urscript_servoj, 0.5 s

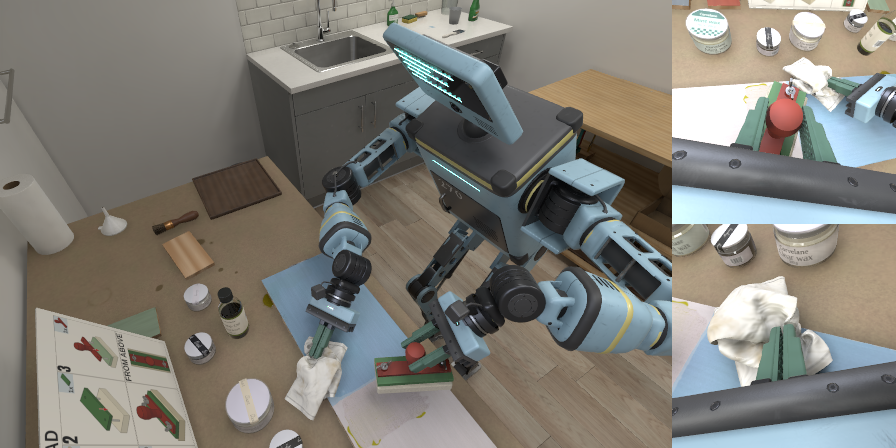R joints 102 -1 -81 67 -149 53 55, 684 131 38, 72 36 -59, 44 -90 -1, 2. L joints 128 73 -85 116 -102 56 28, 575 317 201, 71 -28 -65, -36 -93 1, 34. Torso joints 381. Base. Camera 853 553 845, -36 -64 -68, -85 53 -4
servoj([1.7864, -0.0190, -1.4191, 1.1779, -2.6017, 0.9326, 0.9530]) # right
rq_move(251) # right
servoj([2.2361, 1.2778, -1.4892, 2.0300, -1.7851, 0.9715, 0.4906]) # left
rq_move(177) # left
set_torso([0.381])
set_base([0.000, 0.000, 0.0000])

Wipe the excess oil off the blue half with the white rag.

servoj([1.7769, 0.3229, -1.4083, 1.5089, -2.5604, 1.0240, 0.9842]) # right
rq_move(254) # right
servoj([2.2397, 1.2768, -1.4868, 2.0291, -1.7831, 0.9757, 0.4904]) # left
rq_move(255) # left
set_torso([0.380])
